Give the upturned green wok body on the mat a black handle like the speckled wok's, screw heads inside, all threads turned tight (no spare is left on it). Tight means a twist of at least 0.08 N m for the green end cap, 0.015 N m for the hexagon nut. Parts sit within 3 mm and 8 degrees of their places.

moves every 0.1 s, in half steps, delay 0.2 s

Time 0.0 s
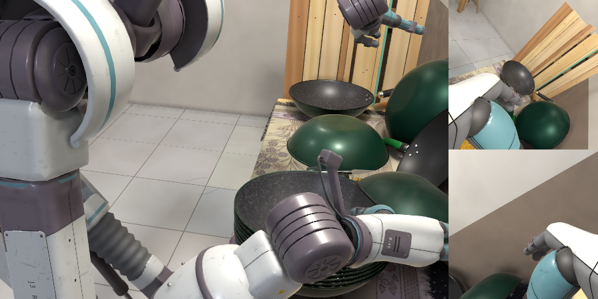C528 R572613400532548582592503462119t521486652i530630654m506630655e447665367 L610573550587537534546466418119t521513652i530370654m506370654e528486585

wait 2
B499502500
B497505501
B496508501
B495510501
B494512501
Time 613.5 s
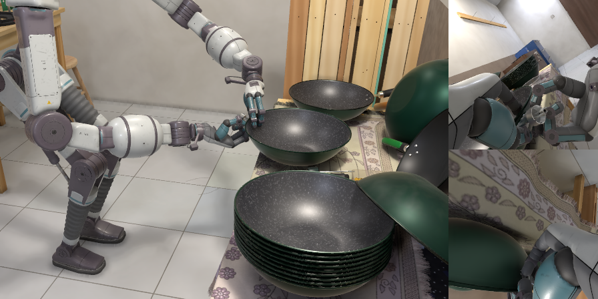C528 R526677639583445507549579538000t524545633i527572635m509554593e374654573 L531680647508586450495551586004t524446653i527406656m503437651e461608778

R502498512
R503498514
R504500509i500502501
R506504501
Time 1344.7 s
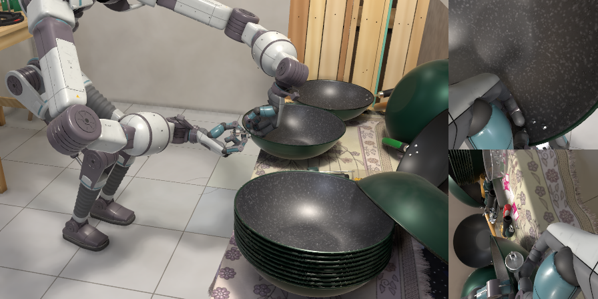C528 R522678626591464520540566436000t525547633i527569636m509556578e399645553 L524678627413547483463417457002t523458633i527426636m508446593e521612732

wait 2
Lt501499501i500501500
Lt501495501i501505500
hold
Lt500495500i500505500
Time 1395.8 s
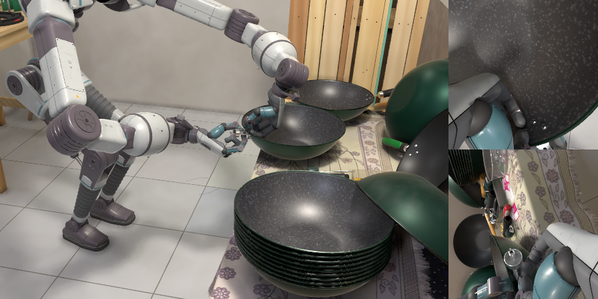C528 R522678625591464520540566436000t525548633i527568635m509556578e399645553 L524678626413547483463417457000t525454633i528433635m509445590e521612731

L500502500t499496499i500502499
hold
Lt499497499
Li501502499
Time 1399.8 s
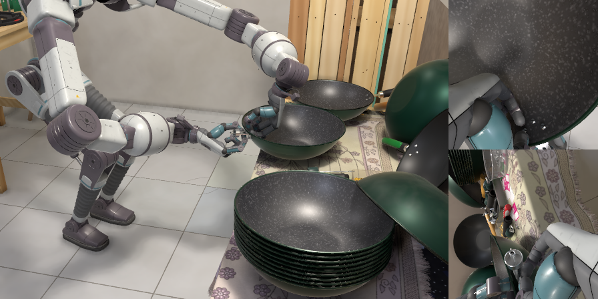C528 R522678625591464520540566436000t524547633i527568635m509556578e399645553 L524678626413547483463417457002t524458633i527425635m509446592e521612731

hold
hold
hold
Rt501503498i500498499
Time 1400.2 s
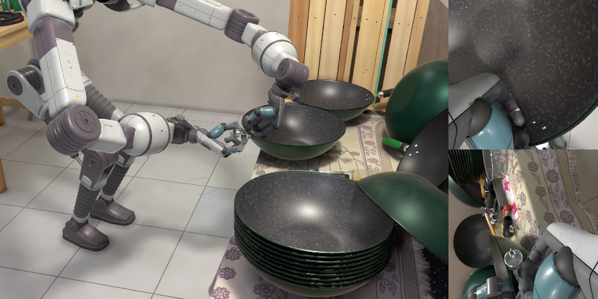C528 R522678625591464520540566436000t524548633i527568635m509556578e399645553 L524678626413547483463417457002t524458633i527425635m509446593e521612731

Rt500501500i500499500
Rt500499500i500501500
hold
Rt500498500i500502500
Rt500498500
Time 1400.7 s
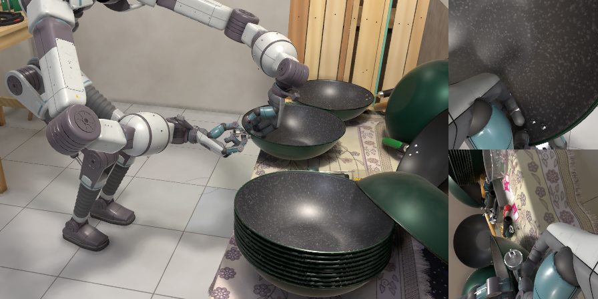C528 R522678625591464520540566436000t524547633i527569636m509556578e399645553 L524678626413547483463417457002t524458633i527425635m509446593e521612731

Rt500497500i499503500
Ri499503500m500499506
Rm500499507
Ri500501500m500500507
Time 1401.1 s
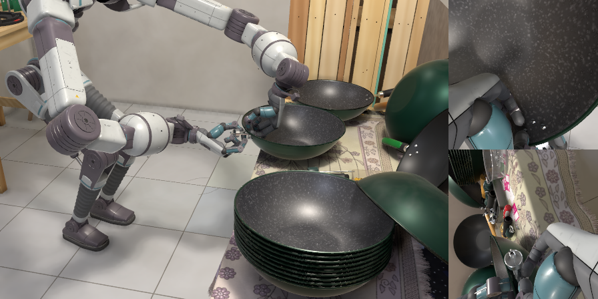C528 R522678625591464520540566436000t524544633i527572636m509556578e399645553 L524678626413547483463417457002t524458633i527425635m509446593e521612731

Rm499500507
Rm499500507 L498502498
R500500500502502500500m500499506 L497502496
R500500500509504496500m500500503
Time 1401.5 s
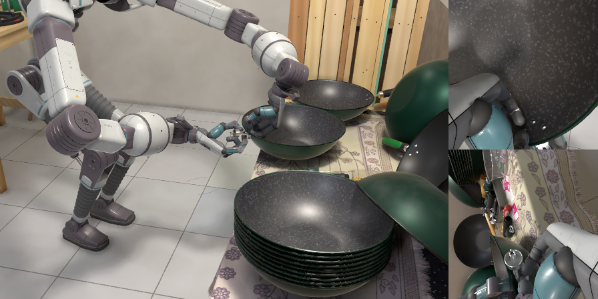C528 R522678625591464520540566436000t524544633i527573636m509555588e399645553 L524678626413547483463417457002t524458633i527425635m509446593e521612731

R498500500517506495500m500500502e502512510
R498498500519508494500 Le504494499
R500498500517508495500
R500500500517508495500
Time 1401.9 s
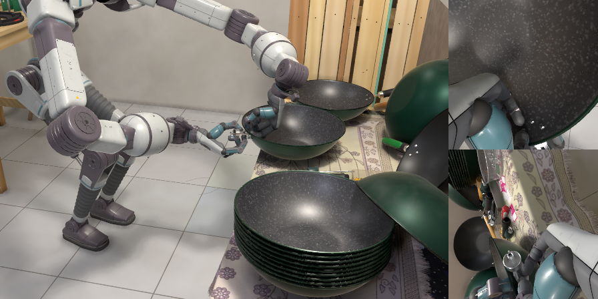C528 R522678625591460513540570441000t524543633i527573636m508555593e399647555 L524678625413547483463417457002t524458633i527425635m509446593e521612730

R498500500515508495500
R500498500509504496500
R500500500
hold
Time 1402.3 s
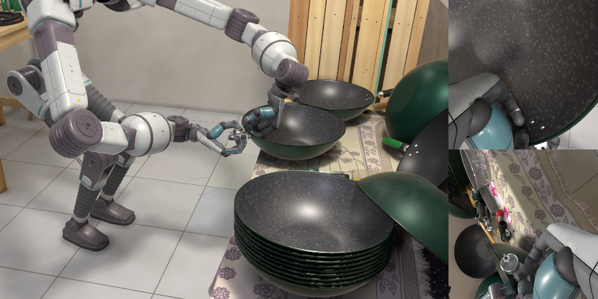C528 R521678624589455503540575447000t524543633i527573636m508555593e399650558 L524678625413547483463417457002t524458633i527425635m509446593e521611730

hold
hold
R500504498
R500506498
hold
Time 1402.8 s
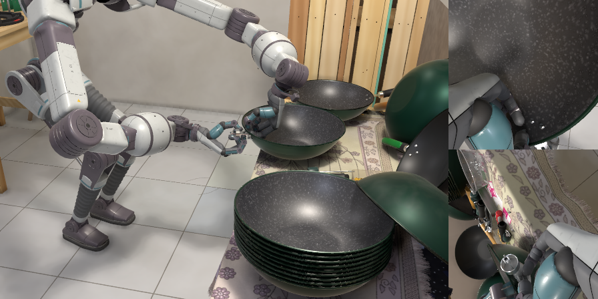C528 R521678624589455503540575447000t524543633i527573636m508555593e399650558 L524678625413547483463417457002t524458633i527425635m509446593e521611730

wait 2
Rt500504500i500496500
Rt501505500i501495500
Ri501495500
Rt500504500i500495500
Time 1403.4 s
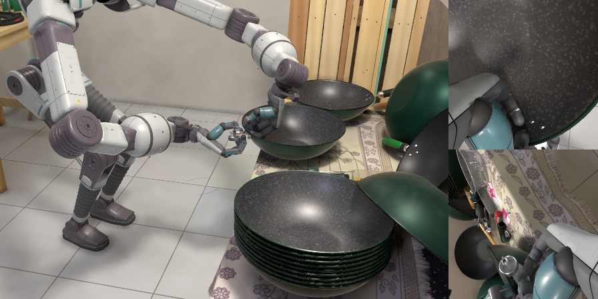C528 R521678624589455503540575447000t524546633i527570636m508555593e398650558 L524678625413547483463417457002t524458633i527425635m509446593e521611730

Rt500500499i500498499
Rt500503497i500496497m500500498
Rt501505497i501495496m500499496
Rt501506497
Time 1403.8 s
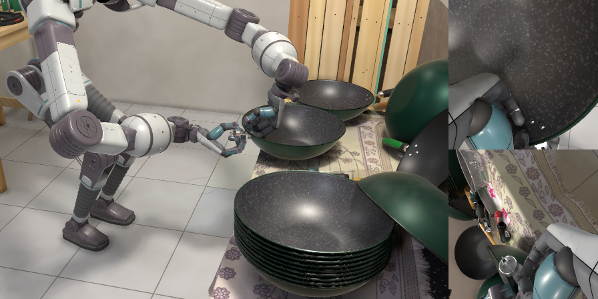C528 R521678624589455503540575447000t524546634i527569636m508555592e398650558 L524678625413547483463417457002t524458633i527425635m509446593e521611730

Ri501494497m500500496
Rm500500496
Rm500500496
Rm500500496
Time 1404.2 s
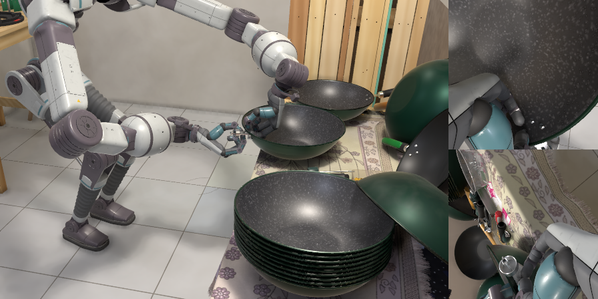C528 R521678624589455503540575447000t524546634i527569636m509554587e398650558 L524678625413547483463417457002t524458633i527425635m509446593e521611730

hold
Rm500500496
hold
Rm500500496
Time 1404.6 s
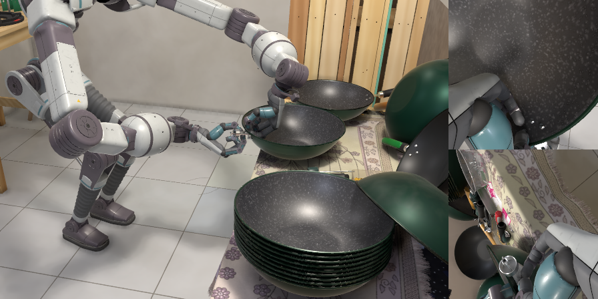C528 R521678624589455503540575447000t524546634i527569636m509554582e398650558 L524678625413547483463417457002t524458633i527425635m509446593e521611730

hold
R502498500
R502496502m500502499
R502496502
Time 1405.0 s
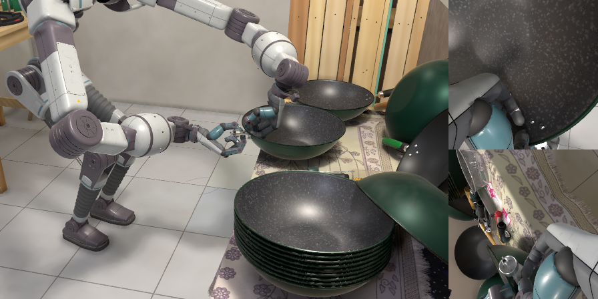C528 R521678624589455503540575447000t524546634i527569636m509554579e399650558 L524678625413547483463417457002t524458633i527425635m509446593e521611730

R502498502
hold
hold
hold
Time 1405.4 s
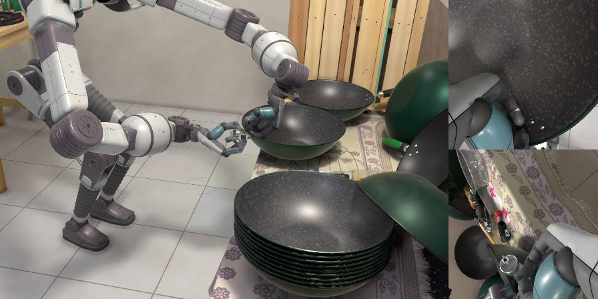C528 R522678624589455503540575447000t524546634i527569636m509556579e399650558 L524678625413547483463417457002t524458633i527425635m509446593e521611730

R502500500
L498498500
hold
L500500500
hold
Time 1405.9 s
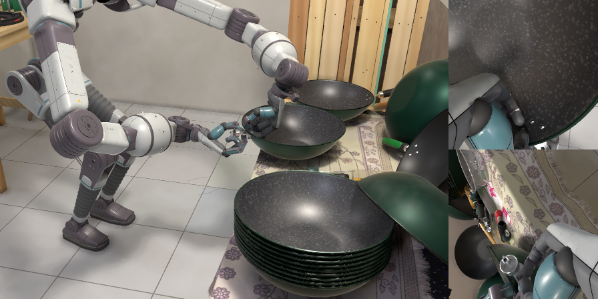C528 R522678624589455503540575447000t524546634i527569636m509556579e399650558 L523678625413547483463417457002t524458633i527425635m509446593e521611731

hold
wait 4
Lt500496500i500504500
Lt500495500i500505500
Li501505500
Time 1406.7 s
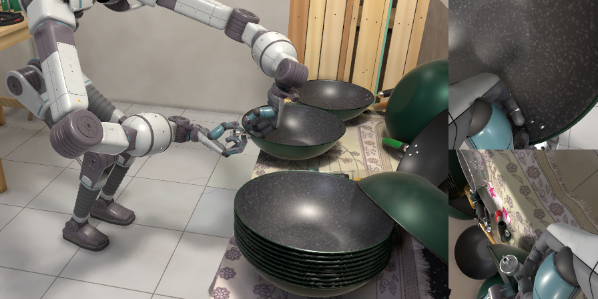C528 R522678624589455503540575447000t524546634i527569636m509556579e399650558 L524678625413547483463417457001t524457633i527426635m509446593e521611730

Lt501501500i501505500
Li501505500
Lt501499499i500501499
Lt500496498i500501498m500500497
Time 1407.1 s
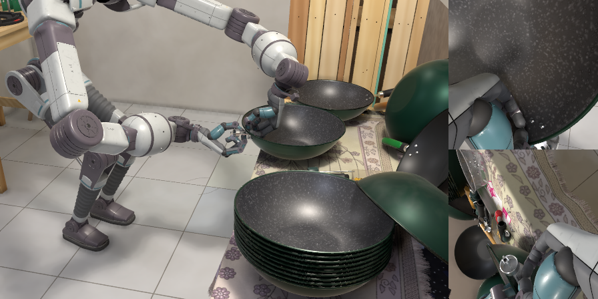C528 R522678624589455503540575447000t524546634i527569636m509556579e399650558 L524678625413547483463417457000t524455633i528431636m509446593e521611730

Lm500501496
Lt500496499
Li500502499m500500496
Lm500500496
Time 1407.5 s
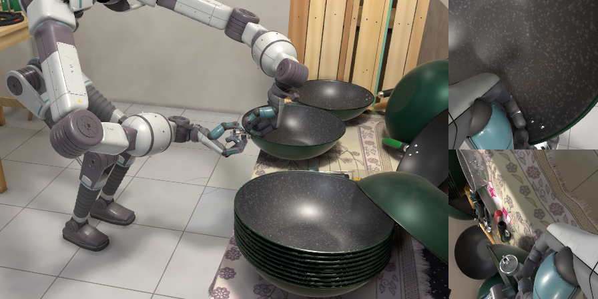C528 R522678624589455503540575447000t524546634i527569636m509556579e399650558 L524678625413547483463417457000t524454632i527431635m509446590e521611730

Lm500500496
Lm500500496
hold
Li500503499m500499497
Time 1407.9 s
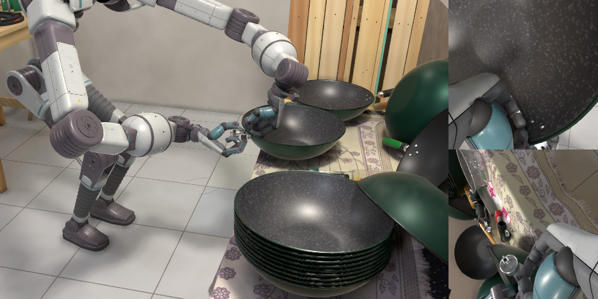C528 R522678624589455503540575447000t524546634i527569636m509556579e399650558 L524678625413547483463417457000t524453633i527431635m509447584e521611730

hold
Lm500499498
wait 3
Lm500500501
hold
hold
Lt500499499i500501499m500500501
Lt500504500i501496500m500500502
Li501495500m500500503
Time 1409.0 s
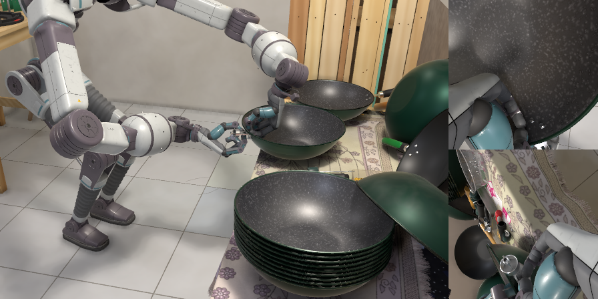C528 R522678624589455503540575447000t524546634i527569636m509556579e399650558 L524678625413547483463417457000t524454633i527431635m509445582e521611730

Lt500504500i500496500m500500503
Lm500500503
Lt501501500m500500503
Lt501500500
